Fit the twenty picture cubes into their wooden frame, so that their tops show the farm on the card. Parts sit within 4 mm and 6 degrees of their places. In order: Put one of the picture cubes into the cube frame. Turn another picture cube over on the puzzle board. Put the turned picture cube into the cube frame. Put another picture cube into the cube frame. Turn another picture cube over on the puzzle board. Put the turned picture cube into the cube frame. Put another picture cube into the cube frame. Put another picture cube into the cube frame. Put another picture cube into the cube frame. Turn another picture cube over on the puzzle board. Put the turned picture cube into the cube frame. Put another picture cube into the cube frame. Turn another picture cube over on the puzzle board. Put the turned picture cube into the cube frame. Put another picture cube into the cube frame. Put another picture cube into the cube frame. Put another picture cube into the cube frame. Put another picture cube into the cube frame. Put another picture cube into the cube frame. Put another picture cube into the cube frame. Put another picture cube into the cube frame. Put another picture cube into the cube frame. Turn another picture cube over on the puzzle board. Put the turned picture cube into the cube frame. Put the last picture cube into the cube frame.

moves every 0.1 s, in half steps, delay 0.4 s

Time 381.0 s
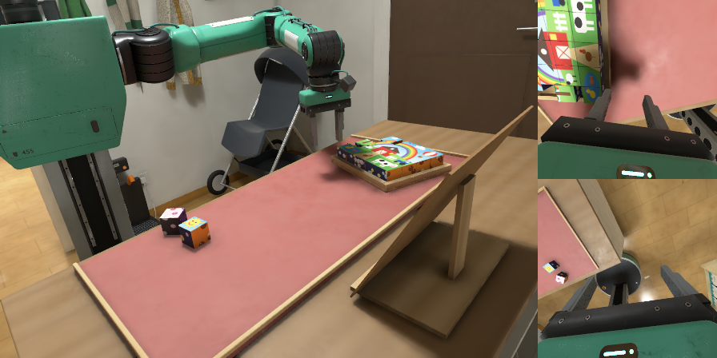C524 R376518345500600500412500453110e285484347 L521576460501600500403501476054e507511551

L388498431498514501500
L388498431498516501500
L386498432498516501500e534534368
L386498432500514500500e526532352
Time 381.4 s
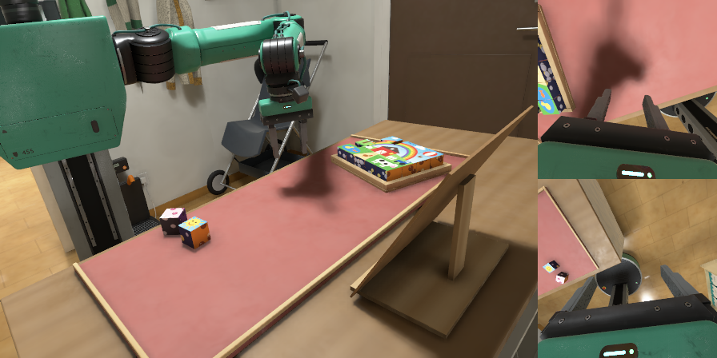C524 R376518345500600500412500453110e285484347 L497575445500600501401500486054e516517535

L386500432500514500500e512536341
L386504432501514502500e500536340
L386510432499514502500e485534340
L391510435498514501500
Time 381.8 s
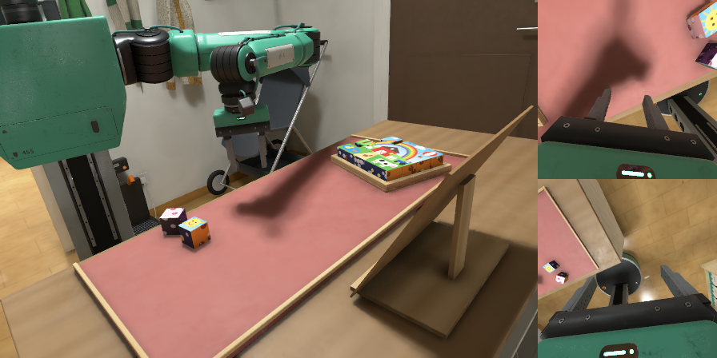C524 R376518345500600500412500453110e286484347 L477576432501600500400501496054e523525508

L416510450498512501500
L445506467500508500500
L473502487
hold
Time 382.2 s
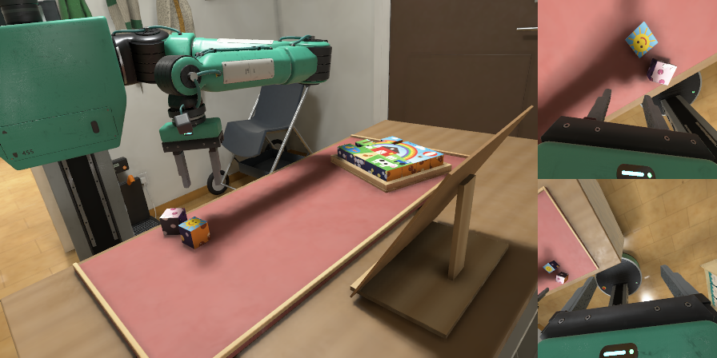C524 R376518345500600500412500453110e285484347 L451578416500600500400500507054e520532475

hold
hold
hold
hold
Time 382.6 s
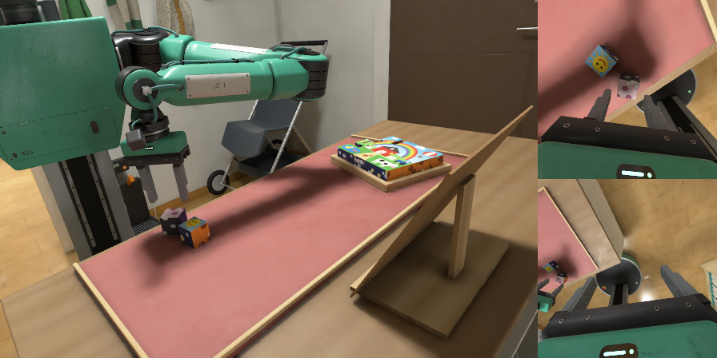C524 R376518345500600500412500453110e285484347 L443578411501600501401500510054e517534464

hold
L502500501
hold
hold
L499498502
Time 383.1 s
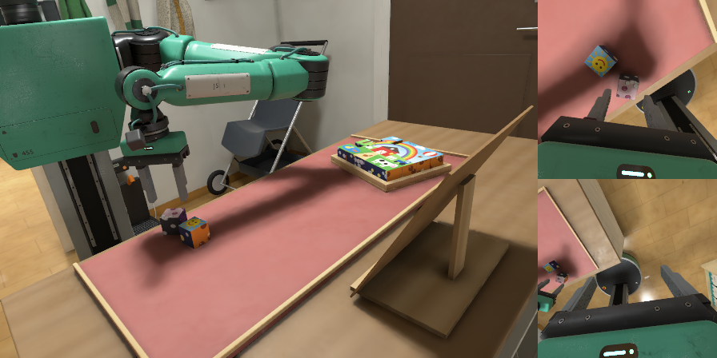C524 R376518345500600500412500453110e285484347 L444578411500600500401500510054e517534465

hold
L499508502
L499528502498502501500
L499542504
L499544504
L499534502
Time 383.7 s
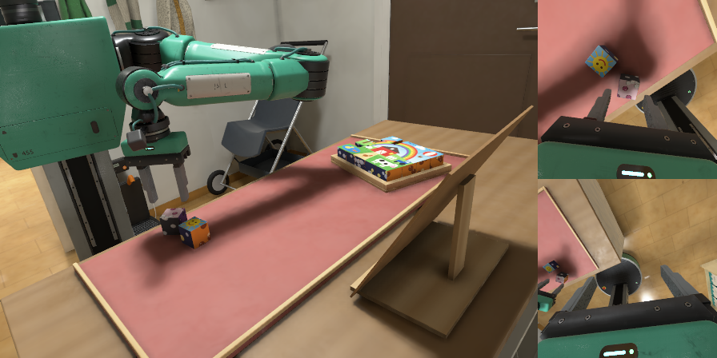C524 R376518345500600500412500453110e285484347 L444579411500600500401500510054e517535465

L498522501
L498510501500500500481
hold
hold
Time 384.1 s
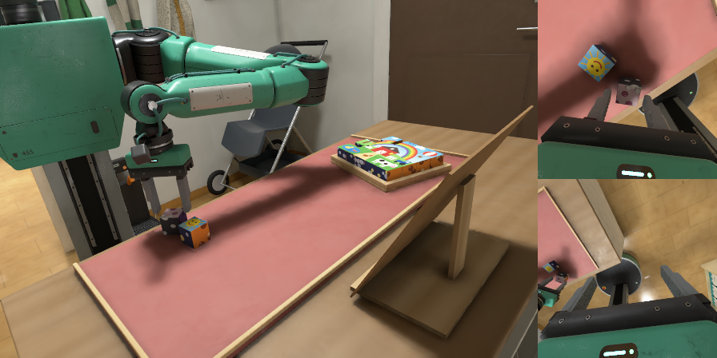C524 R376518345500600500412500453110e285484347 L444588411500600500401500511054e517539467

hold
L501488502
L501470502
L501450502
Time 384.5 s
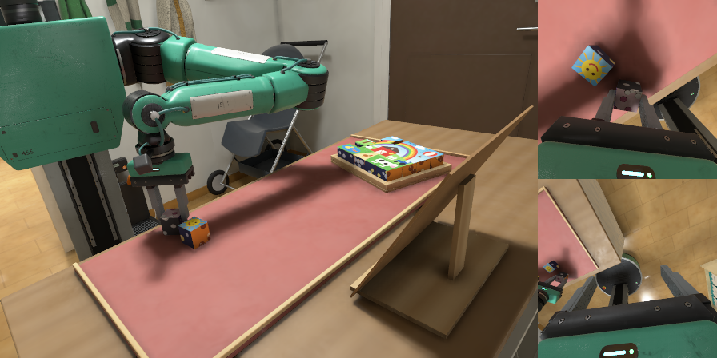C524 R376518345500600500412500453110e285484347 L444589411500600500401500511039e517540467

L498436501
L508438508504492499500e505464495
L525454522510480499500e514468519
L552472546519458501500
L582482573528432503500
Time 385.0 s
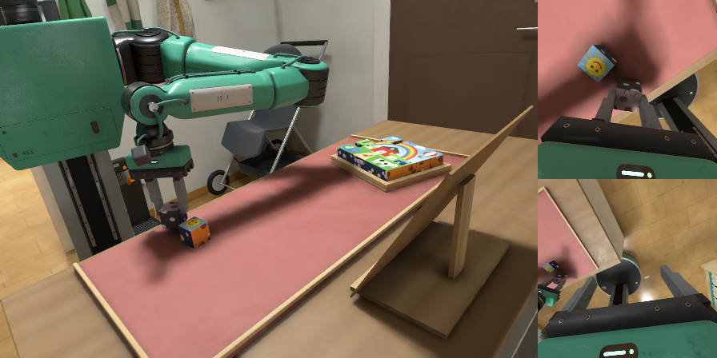C524 R376518345500600500412500453110e285484347 L444580411500600500401500511039e517536466

L600490591535414507500
L603494594537408515500
L600498593537408521500
L599498587532410525500
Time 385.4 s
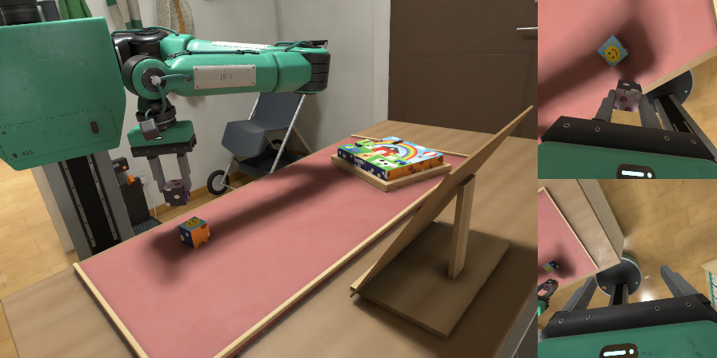C524 R376518345500600501412500453110e285484347 L454573420497599512402499482039e521530478

L596498586526410528500
L595496582522410533500
L596498577514410536500
L599502572508410537500
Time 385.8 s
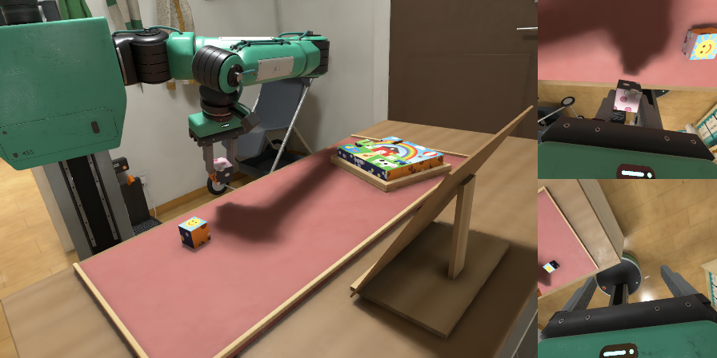C524 R376518345500600500412500453110e285484347 L473573437473593526428499431039e522525512

L585506562505422532500
L562504543500444523500e467476555
L533520522499468513500e484494525
L510548508
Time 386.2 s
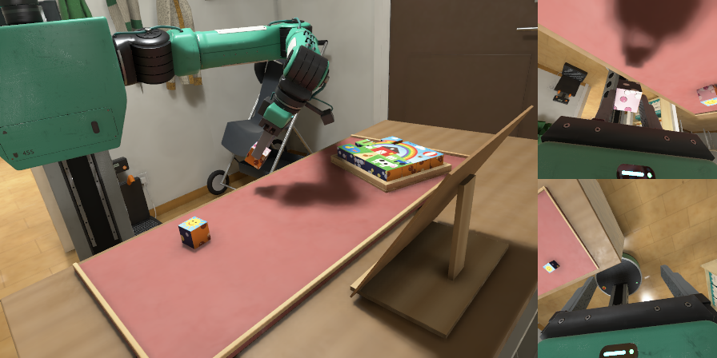C524 R376518346500600500412500453110e285484347 L493572453439579508486499401039e512515543

L499566502500498500509
L496560501
L503544503
L514528505
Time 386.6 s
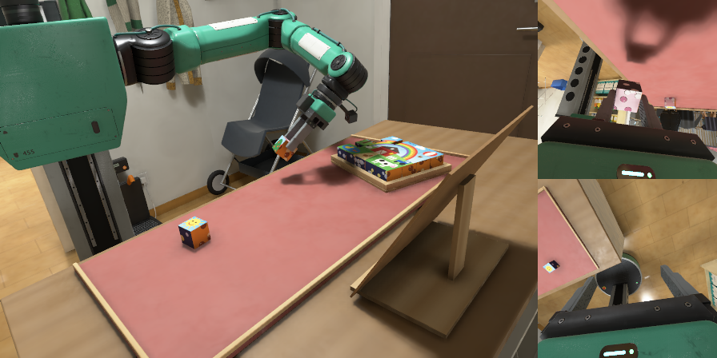C524 R376518346500600500412500453110e285484347 L505576461429568484522500403039e507512550

L522522506500500500500
L522524506
L516520506500500500512
L507510504
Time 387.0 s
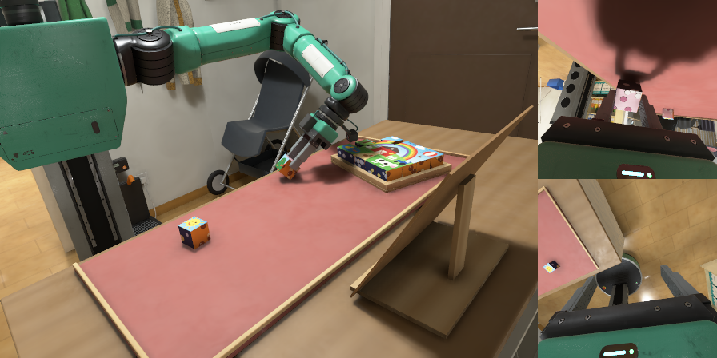C524 R376518345500600500412500453110e285484347 L506587462429568483523500403040e509513547

hold
hold
L496496499502500491500
L496494499505500480500
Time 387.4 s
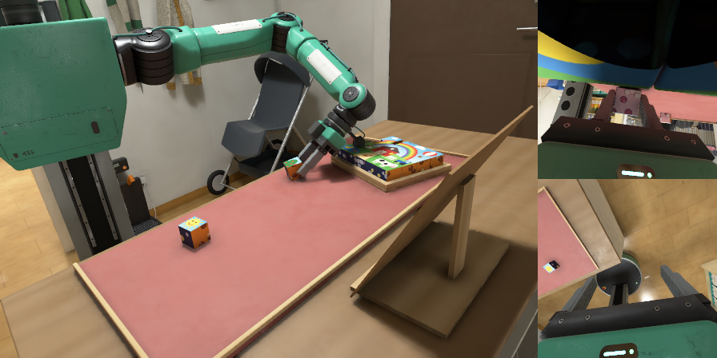C524 R376518345500600500412500453110e285484347 L511592463428568483523500403052e510514546

L496492499510500460500
L494490500512500439500
L494490500515500425500
L494488500516500423500
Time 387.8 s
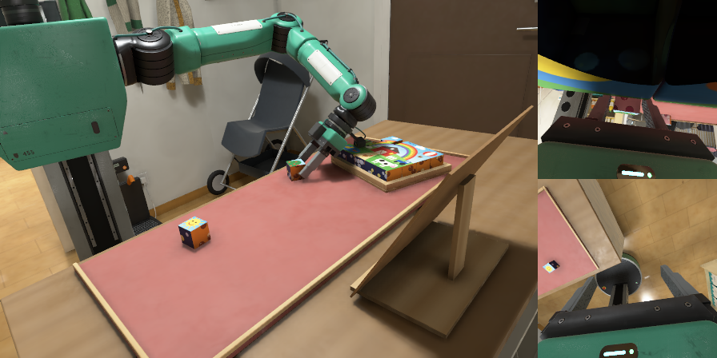C524 R376518345500600500412500453110e285484347 L511592463431571484522500403052e510514547

L495488497514500432500e499502504
L497490497509500448500
L499494498506500467500
hold
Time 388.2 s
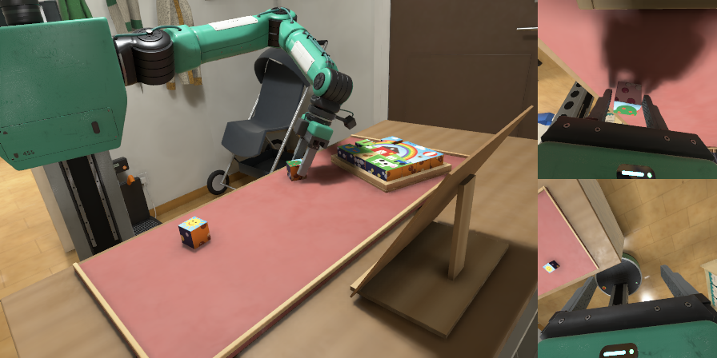C524 R376518346500600500412500453110e285484347 L509590463474597495523501403052e506509552

hold
hold
L499470502
L499446502500502500500
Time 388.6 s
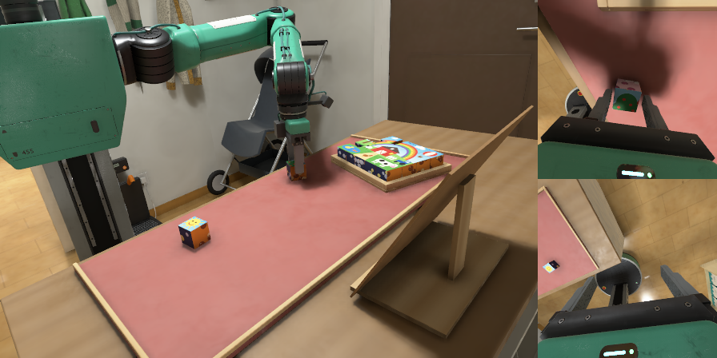C524 R376518345500600500412500453110e285484347 L509589462500600500523500403052e506510551

L498446501500514500500
L498462501500530500503
L500480500500556500500
L501492502500578500500
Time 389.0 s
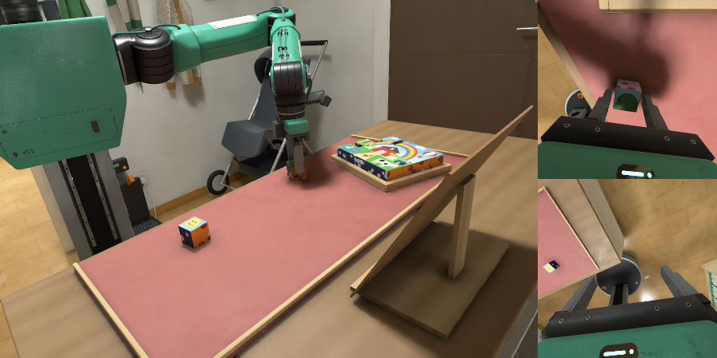C524 R376518345500600500412500453110e285484347 L509584462500600500522500403052e505509553

L499496502500588500500
L499496502500590500500
L497496503501590502500
L499498502501592502500e502510499
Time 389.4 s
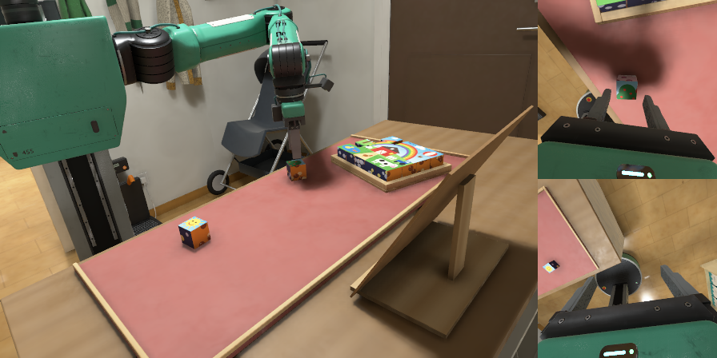C524 R376518345500600500412500453110e285484347 L509579462500600500485500401055e505509554

L499498502500592500500
L499498502500586500500
L499498502500568500500
L498498501500544500500
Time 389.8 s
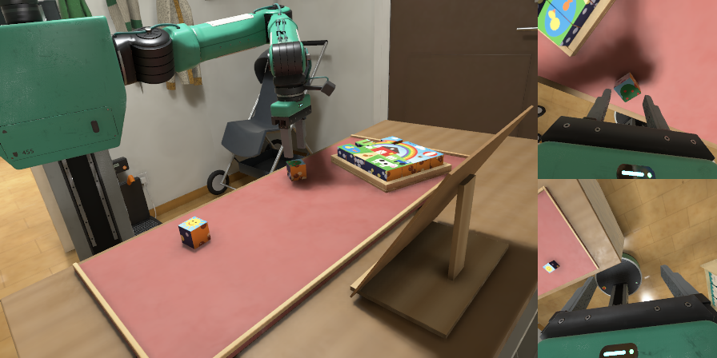C524 R376518345500600500412500453110e285484347 L509579463499600500434499425055e505509554

L498496501500522500500
hold
hold
L498498501499500498500
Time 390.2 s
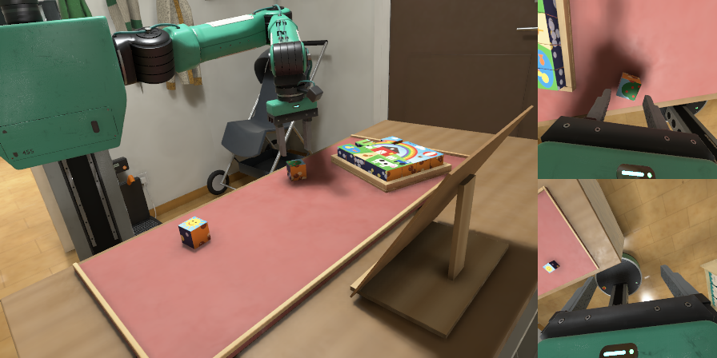C524 R376518345500600500412500453110e285484347 L510579463500600500404499473055e504509554

hold
hold
hold
hold
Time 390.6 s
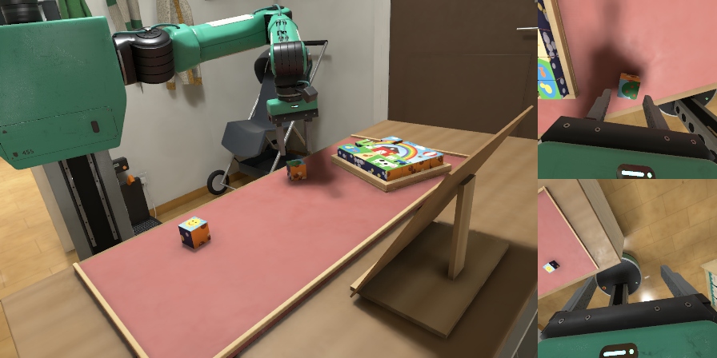C524 R376518345500600500412500453110e285484347 L510579463500600500403500477055e504509554

L496498501
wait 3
L496516501500502500500
L496534501
L496542501
L498538501
L498528501
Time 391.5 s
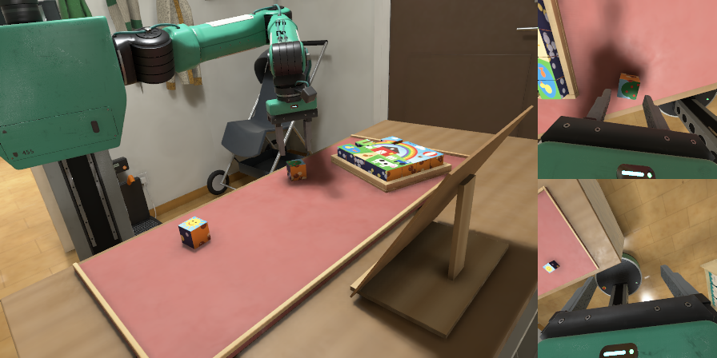C524 R376518345500600500412500453110e285484347 L509579463500600500403500477055e505509554

L498516501500500500480
L498504501
hold
hold
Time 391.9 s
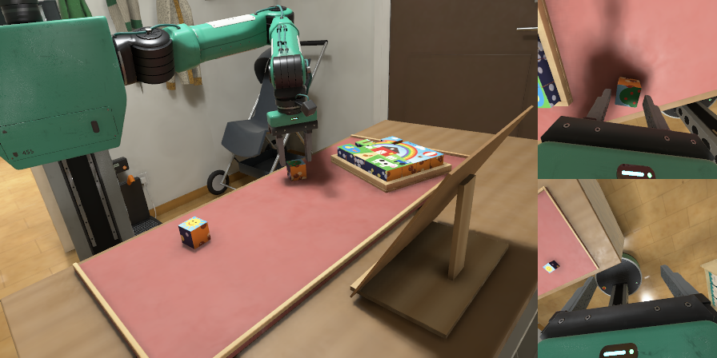C524 R376518345500600500412500453110e285484347 L509587463500600500403500477055e506509552

L498494501
L498478501
L498460501
L498442501
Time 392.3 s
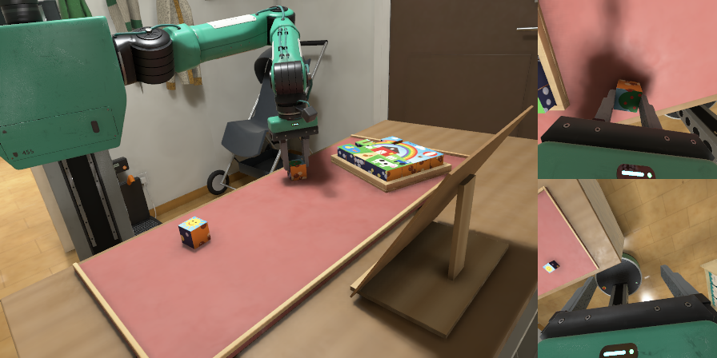C524 R376518345500600500412500453110e285484347 L509589463500600500403500477039e506509552

L501434502
L515444510
L537460521500498500500
L573474538500492500500e481492522
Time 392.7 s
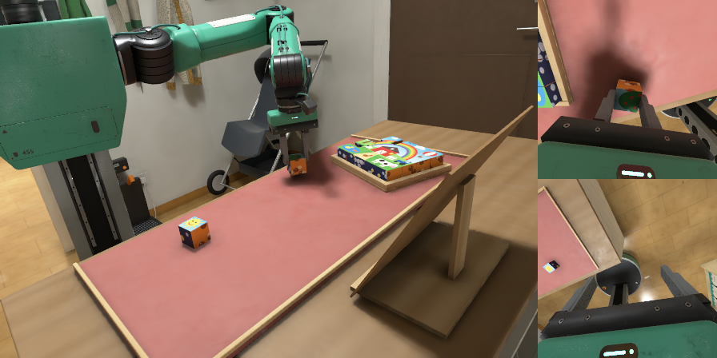C524 R376518345500600500412500453110e285484347 L509580463500600500403500477039e505509553

L602482553502490499500e481494522
L614490562502490499500e482496524
L617496563499490498500
L617498563499490498500
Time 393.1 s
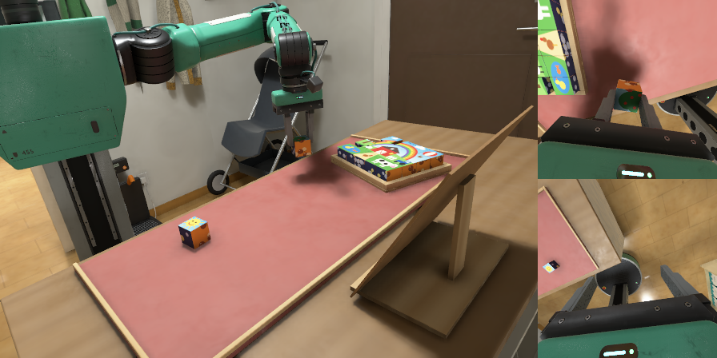C524 R376518345500600500412500453110e285484347 L520573468500600500403500474039e502507558

L617500563502488499500
L616504561502488499500
L613508558501490498500
L587510547501492498500
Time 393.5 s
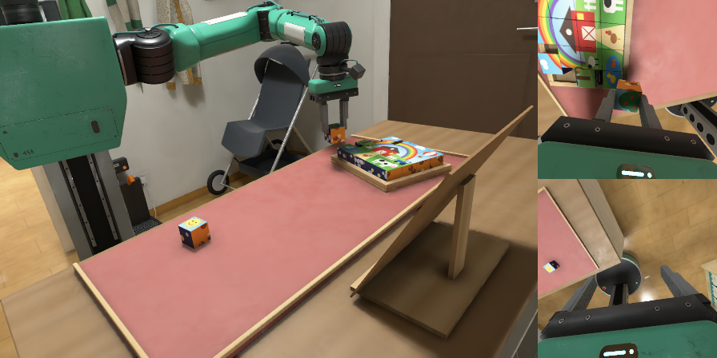C524 R376518346500600500412500453110e285484347 L545572481499600499405499467039e498505561

L556510530e513514486
L525504514
L505498505
hold
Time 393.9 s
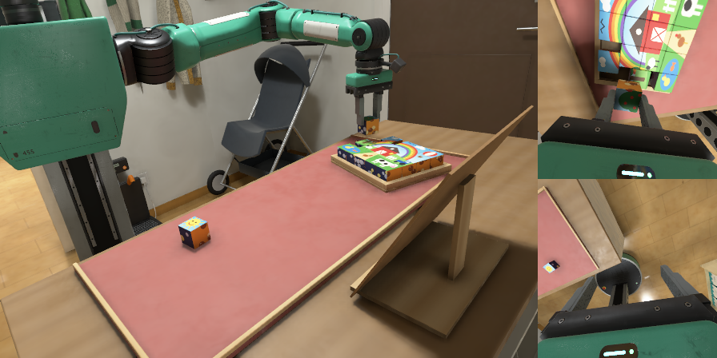C524 R376518346500600500412500453110e285484347 L566574492499600500408499461039e501506558

hold
L498518499
L497534497
L498538494
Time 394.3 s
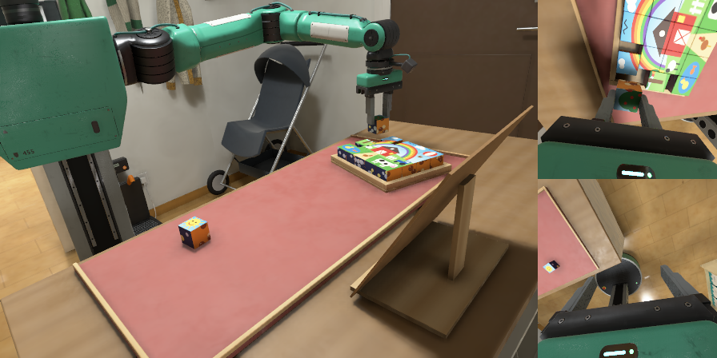C524 R376518345500600500412500453110e285484347 L568574494500600500408500461039e502507557

L502528491
L505516482
L508504475
L506500478
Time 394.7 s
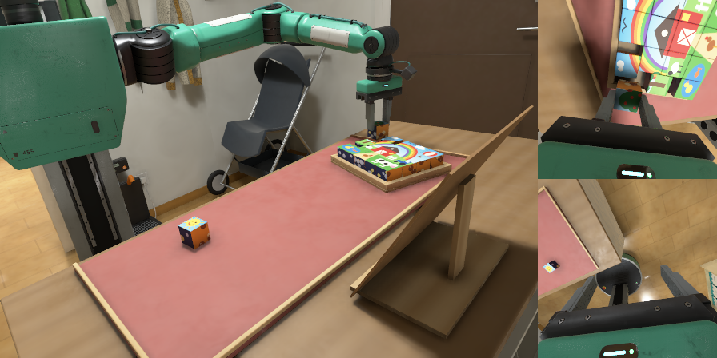C524 R376518345500600500412500453110e285484347 L568581493500600500408500461039e503508556

L503500489
L499502498
L498506501
L498514501
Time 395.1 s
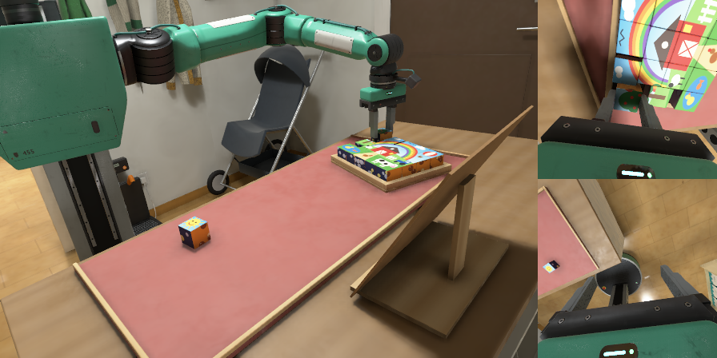C524 R376518345500600500412500453110e285484347 L570583489500600500408500461039e506510553

L496518499
L487512497
L479504493
L479500493
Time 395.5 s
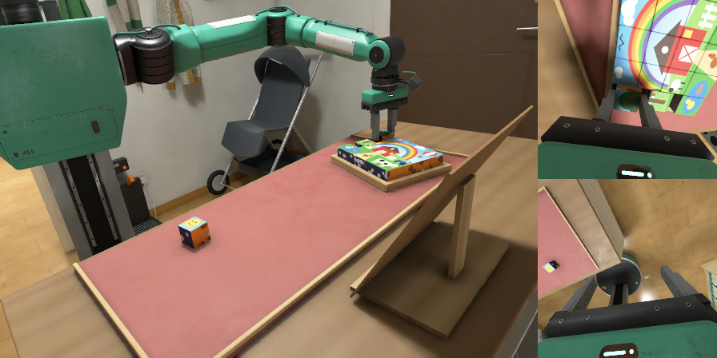C524 R376518346500600500412500453110e285484347 L570585488500600500408500461039e506510552

L484498494
L491500498
L494500500
L496500499
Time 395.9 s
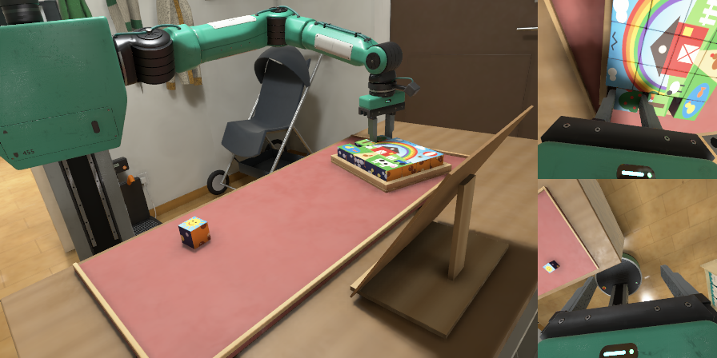C524 R376518345500600500412500453110e285484347 L567587487500600500408500461039e506510552

hold
hold
L496500501500500500510
L496500501500500500507
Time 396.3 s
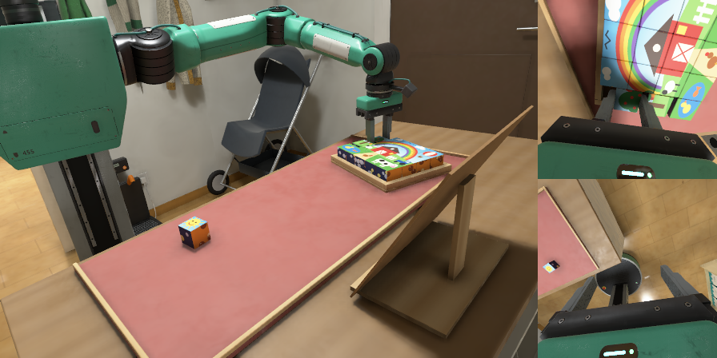C524 R376518345500600500412500453110e285484347 L566587487500600500408500461039e506509553

hold
hold
L498482501
L501456502
L493446496500498500500
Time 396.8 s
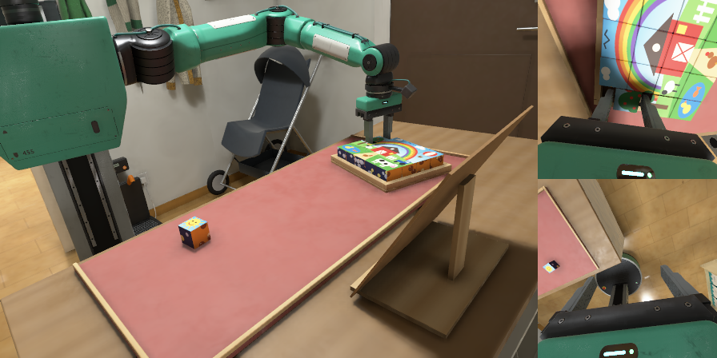C524 R376518345500600500412500453110e285484347 L566587487500600500408500461046e506509553

L476456482500496500500
L448470460499494498508
L416480436499490498500
L395484421498488501500e508510490
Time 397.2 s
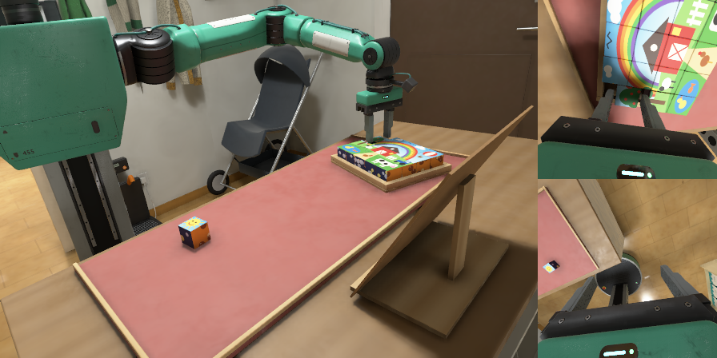C524 R376518346500600500412500453110e285484347 L565580486500600500408500460046e505509554

L387486415498488501500e515516479
L389490414500486500500e523520469
L389494414500486500500
L390498416500488500500
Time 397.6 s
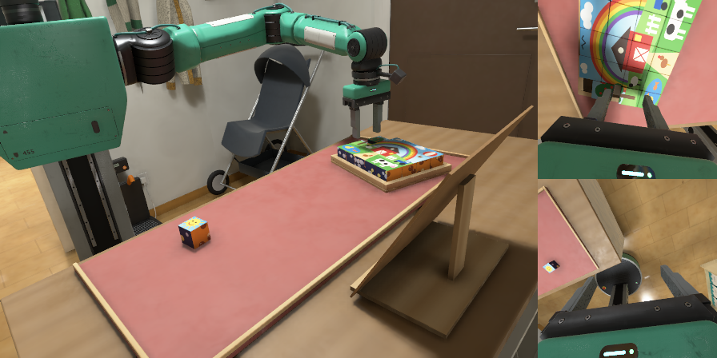C524 R376518345500600500412500453110e285484347 L551577474500600500411500454054e505509554

L387498415498488501500
L387498415498488501500
L387496415498486501500
L388496417501486502500
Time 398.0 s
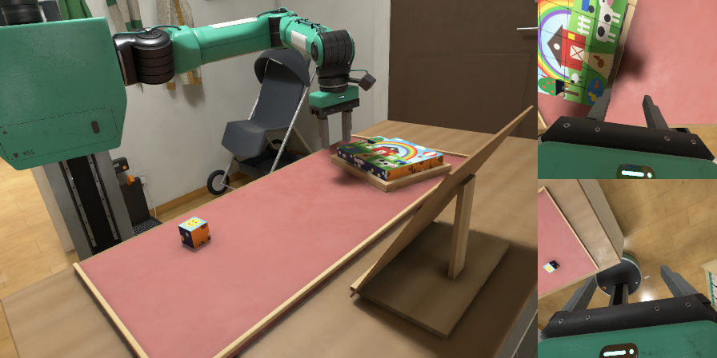C524 R376518345500600500412500453110e285484347 L526576454501600500416501445054e510513546

L390498416500486500500e536542390
L389498414498488501500e531536378
L389498414498488501500
L390500416498488501500
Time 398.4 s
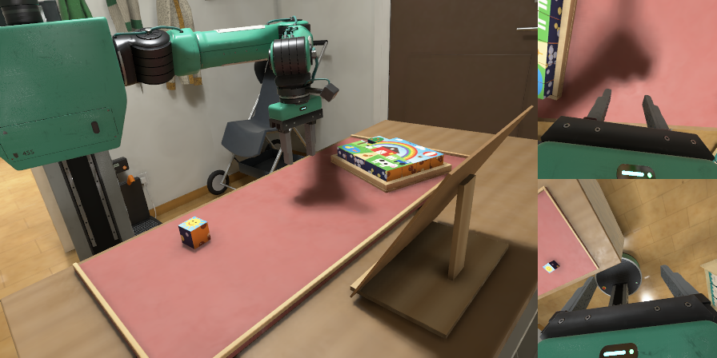C524 R376518345500600500412500453110e285484347 L503575436500600501422501437054e518521529

L390502416498486501500
L387506415498486501500
L387510415500486500500e479534346
L404510429500490500500
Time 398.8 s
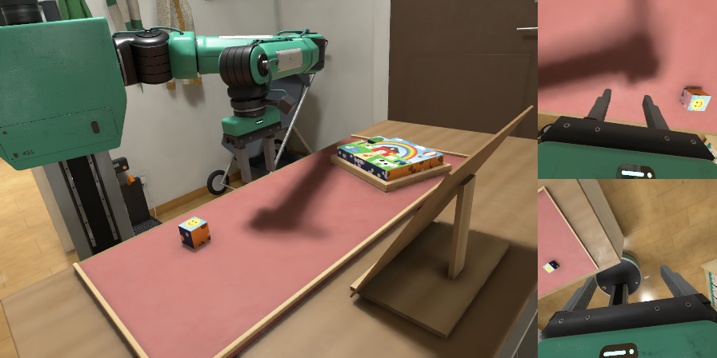C524 R376518345500600500412500453110e285484347 L480576418500600500428500431054e523529503

L430506449498492501500
L460504474
L485502492
hold
